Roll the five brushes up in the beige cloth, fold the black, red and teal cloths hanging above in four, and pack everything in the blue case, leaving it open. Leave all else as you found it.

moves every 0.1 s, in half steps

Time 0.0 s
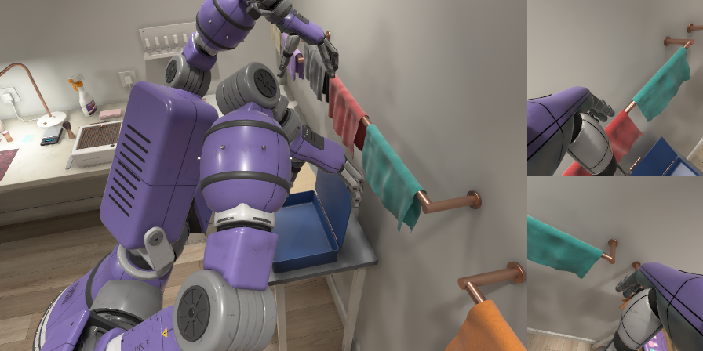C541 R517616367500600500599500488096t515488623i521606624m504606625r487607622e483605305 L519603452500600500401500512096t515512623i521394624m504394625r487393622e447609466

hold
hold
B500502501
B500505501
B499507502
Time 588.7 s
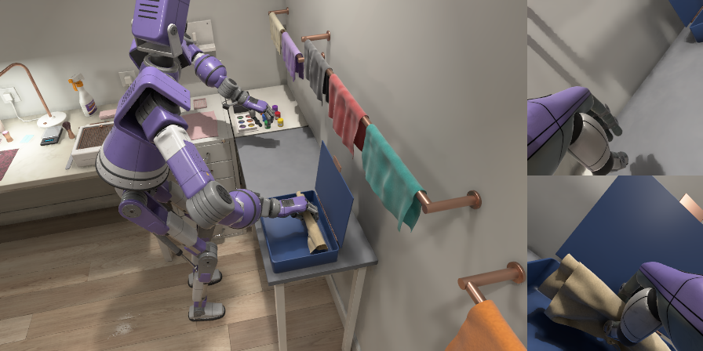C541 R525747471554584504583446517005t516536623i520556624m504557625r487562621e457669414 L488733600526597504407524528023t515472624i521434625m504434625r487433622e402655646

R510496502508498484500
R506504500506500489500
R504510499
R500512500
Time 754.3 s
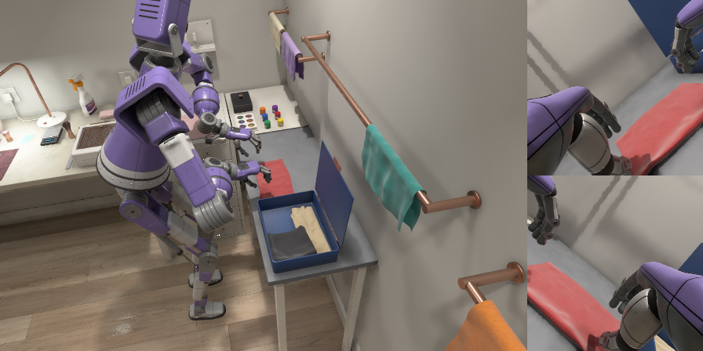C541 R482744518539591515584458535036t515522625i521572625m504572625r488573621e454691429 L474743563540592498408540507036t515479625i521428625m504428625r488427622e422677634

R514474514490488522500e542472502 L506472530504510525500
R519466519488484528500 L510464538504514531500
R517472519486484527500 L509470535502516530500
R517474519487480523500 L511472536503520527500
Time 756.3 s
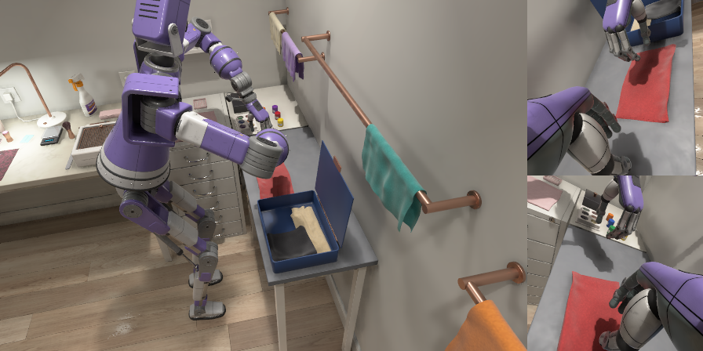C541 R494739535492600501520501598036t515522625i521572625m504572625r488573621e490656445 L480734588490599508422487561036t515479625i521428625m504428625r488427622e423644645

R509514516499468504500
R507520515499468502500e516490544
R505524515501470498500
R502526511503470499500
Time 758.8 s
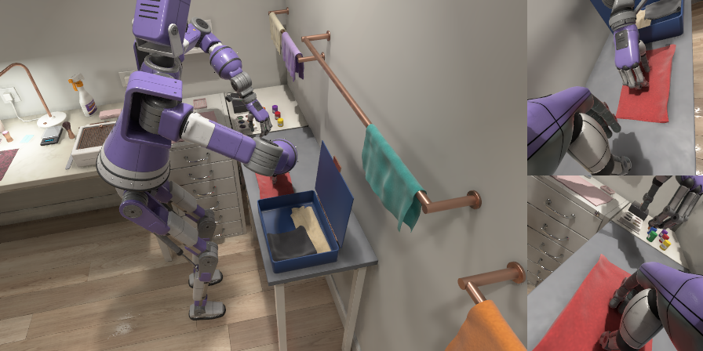C541 R495760540493600499484500599036t515522625i521572625m504572625r488573621e490669459 L480734588490599508422487561036t515479625i521428625m504428625r488427622e423644645

R500504500
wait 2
R501504498t500504500i500497500m500498501r500498500
Rt500507500i500495500m500496501r500495500
Ri500495500m500496500
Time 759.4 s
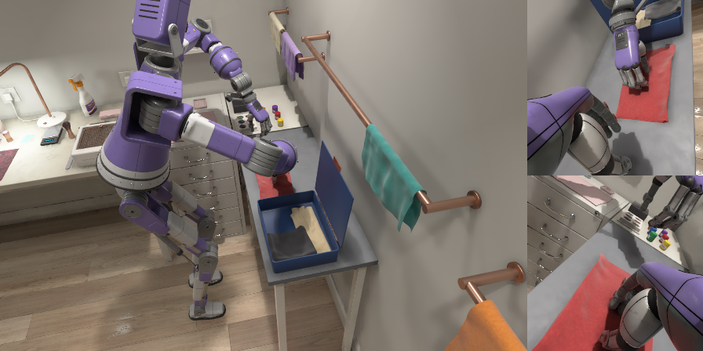C541 R495760540493600499484499599030t515524625i521569625m504570625r488571621e490669459 L480734588490599508422487561036t515479625i521428625m504428625r488427622e423644645

Rt500506500i500495500m500495500r500495500
Rt500505500i500495500m500495500r500495500
Rt500505500i500495500r500495500
Rt499505500i500494500m500496501r500495500
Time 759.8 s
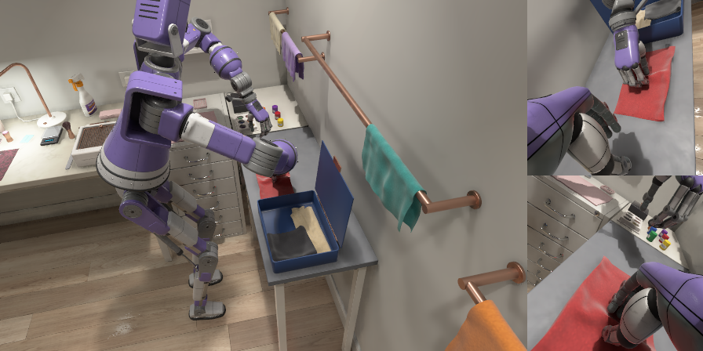C541 R495760540493600499484500599018t516530625i521563626m504564625r488564621e490669459 L480734588490599508422487561036t515479625i521428625m504428625r488427622e423644645

Rt499506500i500494500m500496501r500495500
Rt500506499i500494499m500495500r500495500
Rt500506500i500494500m500495500r500495500
Rt500505500i500495500m500495500r500495500
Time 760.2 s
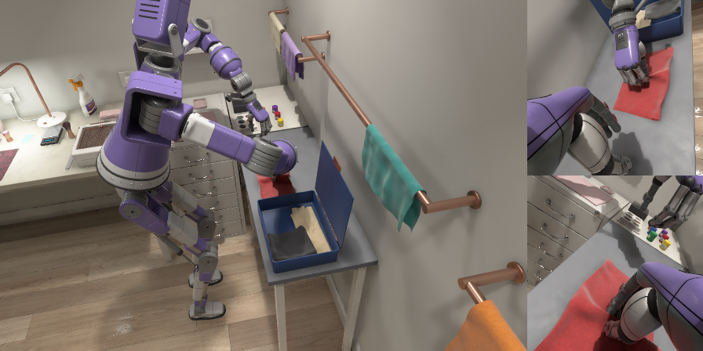C541 R495760540493600499484500599006t515536625i521556625m504558625r488558622e490669459 L480734588490599508422487561036t515479625i521428625m504428625r488427622e423644645

Rt500505500i500495500m500496500r500495500
Rt500507499i500493499m500495500r500495500
Rt500505499i499493498m500495500r500495500
Rt500503499i499493498m500495500r500495500
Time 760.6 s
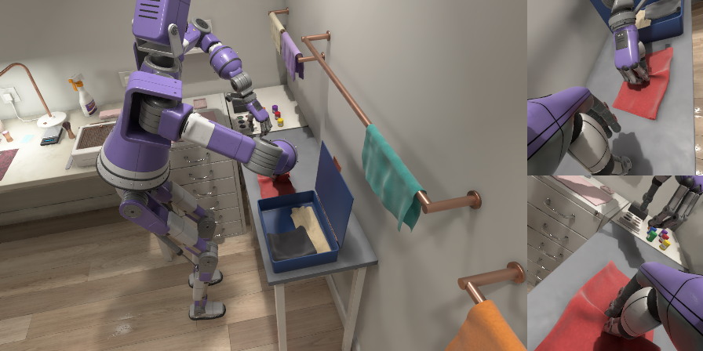C541 R495759540493600499484500599001t515537626i522552626m504553626r488551622e490669459 L480734588490599508422487561036t515479625i521428625m504428625r488427622e423644645

Ri499497499m500494500r500496500
Rt500508498i499496499m500498499r500497500
Rt500514496i499494498m500498498
Rt501516496i500493498m500498498
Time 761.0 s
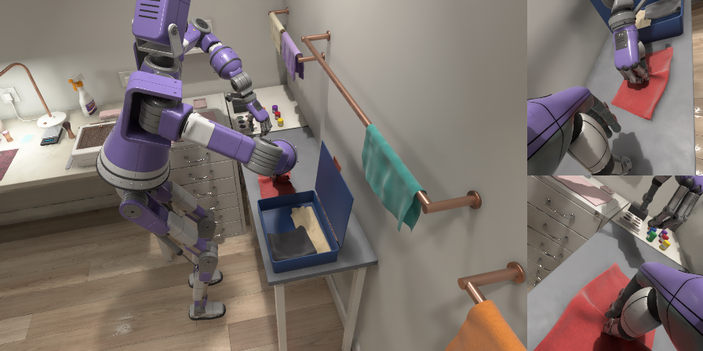C541 R495759540493600499484499599000t515536626i521551626m504551626r488547622e490669459 L480734588490599508422487561036t515479625i521428625m504428625r488427622e423644645

hold
hold
Rt500514495
hold
hold
hold
R498506499
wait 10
R498504499
R498502499
R498498499
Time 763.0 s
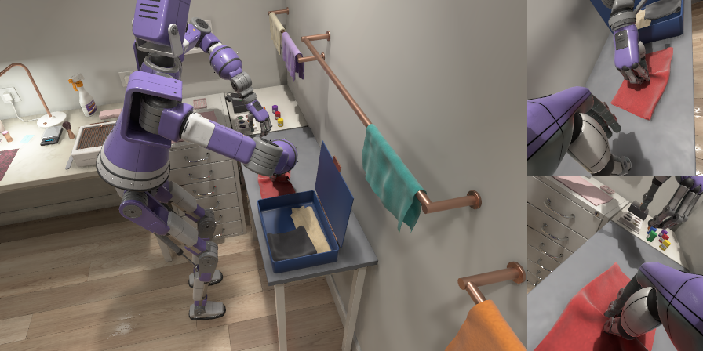C541 R495759540493600499484500599000t516537625i522551626m503552626r488547622e490669459 L480734588490599508422487561036t515479625i521428625m504428625r488427622e423644645

R499494497
R501490498
R500486500
R500486500
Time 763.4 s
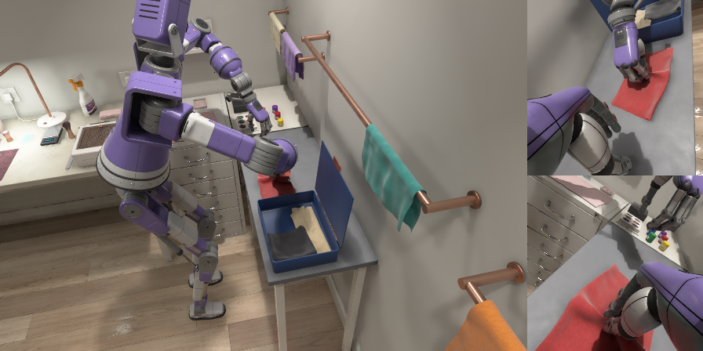C541 R495757540493600499484500599000t515538625i522551626m503552626r488547622e490667458 L480734588490599508422487561036t515479625i521428625m504428625r488427622e423644645

R500486500
R500484500
R500482500
R500478500
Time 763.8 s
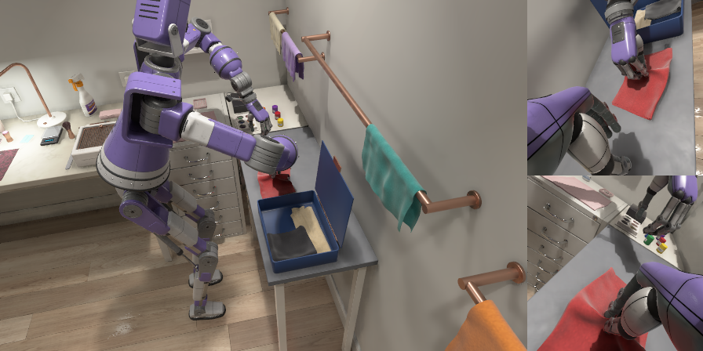C541 R495754540493600499484500599000t515538625i522551626m503552626r488547622e491665457 L480734588490599508422487561036t515479625i521428625m504428625r488427622e423644645

R500474500
R500470500
R498468499e508472496
R500466500
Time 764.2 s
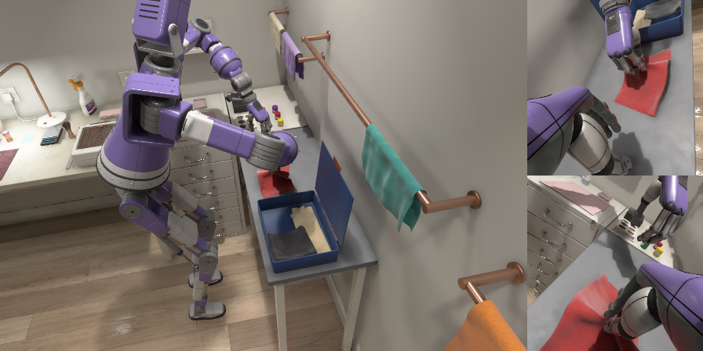C541 R495748540493600499484500599000t515538625i522551626m503552626r488547622e492661456 L480734588490599508422487561036t515479625i521428625m504428625r488427622e423644645

R500466500
R500468500
R500466500
R498466499
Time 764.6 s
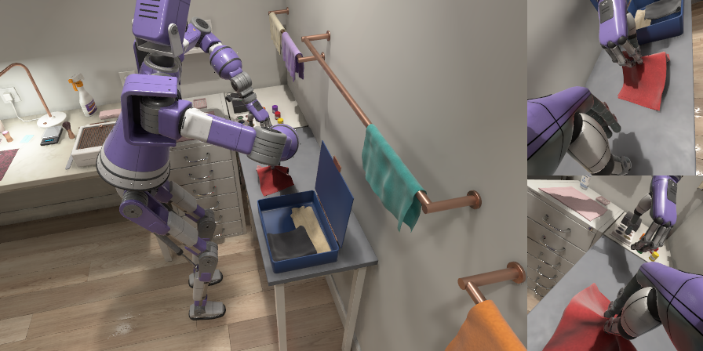C541 R495741540493600499484500599000t515538625i522551626m503552626r488547622e493656455 L480734588490599508422487561036t515479625i521428625m504428625r488427622e423644645

R501466498
R500468500
R500468500e505474498
R498466499
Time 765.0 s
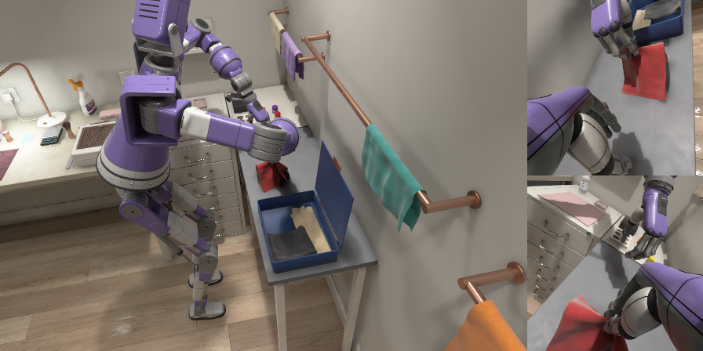C541 R495735540493600499484500599000t515538625i522551626m503552626r488547622e494651453 L480734588490599508422487561036t515479625i521428625m504428625r488427622e423644645

R499464496
R498462493
R501458492
R499458491
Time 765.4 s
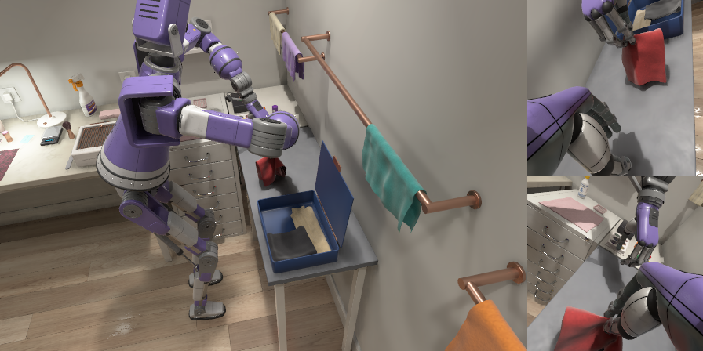C541 R495727539493600499484500599000t515538625i522551626m503552626r488547622e494646450 L480734588490599508422487561036t515479625i521428625m504428625r488427622e423644645

R499464491
R500474494
R499482496
R501492498
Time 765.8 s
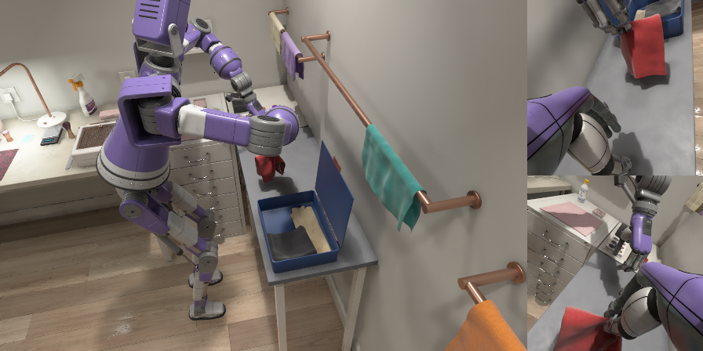C541 R494721537493600499484500599000t515538625i522551626m503552626r488547622e493643448 L480734588490599508422487561036t515479625i521428625m504428625r488427622e423644645

hold
hold
hold
hold
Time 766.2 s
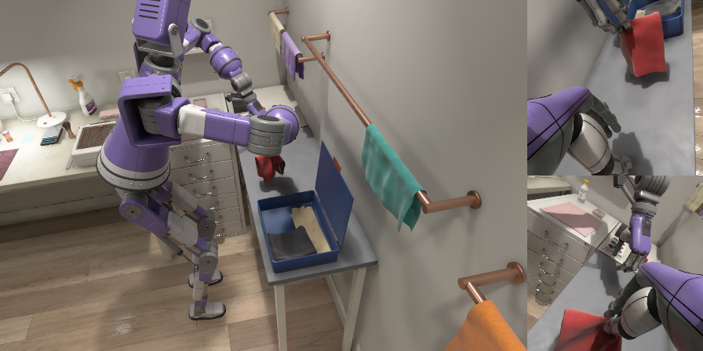C541 R495720537493600499484500599000t515538625i522551626m503552626r488547622e493643448 L480734588490599508422487561036t515479625i521428625m504428625r488427622e423644645

hold
hold
hold
hold
